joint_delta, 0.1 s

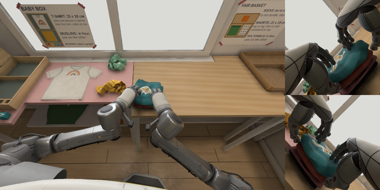R joints 12 17 -56 118 -31 -64 43, 529 3 935, 52 4 -85, 78 38 50, 51, tips 13 17 134, 25 84 135, 6 85 135, -12 85 131. L joints 14 41 -58 125 -29 -58 64, 534 113 936, 52 -8 -85, -79 31 -52, 51, tips 13 -17 134, 25 -84 135, 7 -85 135, -12 -85 131. Torso joints 803. Base. Head 9 52. Camera 128 12 1495, 61 9 -78, 15 -99 0

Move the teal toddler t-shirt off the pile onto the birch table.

R496497502485492511508501t500500500i500500500m500500500r500500500 L495496502482491518506501t500500500i500500500r500500500 B500500500
